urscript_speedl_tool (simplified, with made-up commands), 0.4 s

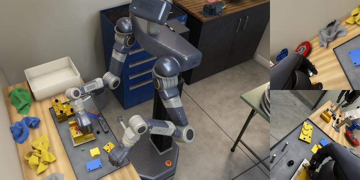R -272 1190 867, 0 100 0, 53 0 -85, 10, tips 14 34 124, 24 60 125, 6 58 125, -10 40 61, -21 40 55. L -83 1076 595, 0 100 0, 78 0 63, 12, tips 15 -28 124, 15 -66 126, 6 -43 74, -10 -40 66, -22 -39 60. Base. Camera 1272, 0 71 71, 100 0 0

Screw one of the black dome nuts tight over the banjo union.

right: speedl(in_tool([0.002, -0.001, 0.000, 0.02, 0.01, 2.05]), a=5)
right: rq_move(255)
right: set_thumb([0.000, 0.000, 0.000])
right: set_index([0.000, 0.000, 0.000])
right: set_middle([0.000, 0.000, 0.000])
right: set_ring([0.000, 0.003, -0.006])
right: set_little([-0.001, -0.001, -0.007])
left: speedl(in_tool([0.000, 0.000, 0.000, 0.00, 0.00, 0.00]), a=5)
left: rq_move(225)
left: set_thumb([0.000, 0.000, 0.000])
left: set_index([0.000, 0.000, 0.000])
left: set_middle([0.000, 0.000, 0.000])
left: set_ring([0.000, 0.000, 0.000])
left: set_little([0.000, 0.000, 0.000])
set_base([0.000, 0.000, 0.000])
